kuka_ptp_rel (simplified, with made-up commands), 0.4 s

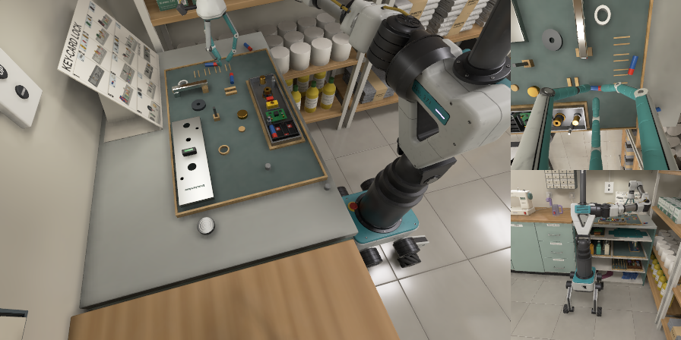R joints 113 76 -76 88 -88 115 -44, 512 -471 958, -1 1 -100, -56 -83 0, 24, tips 0 -19 200, 16 9 199, -16 9 199. Torso joints 188. Base. Camera 553 309 1466, -7 -53 -84, -97 24 -7

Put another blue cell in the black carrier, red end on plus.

PTP_REL {A1 -2.28, A2 -0.45, A3 -0.38, A4 -12.90, A5 -5.60, A6 -3.39, A7 -27.36}
GRIP(24.2)
